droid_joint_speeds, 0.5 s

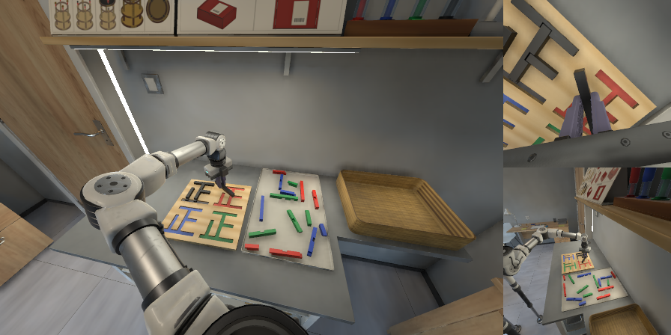R joints -57 103 102 83 76 79 -71, 804 170 70, 1 0 -100, 74 -67 1, 13. Torso joints 616. Base. Head 3 38. Camera 256 5 600, 79 4 -62, 5 -100 0

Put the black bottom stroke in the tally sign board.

[-0.42, 0.04, 0.07, 0.02, -0.05, -0.07, -0.60, 1.00, -0.002, 0.000, 0.000, 0.000, 0.00, 0.00]
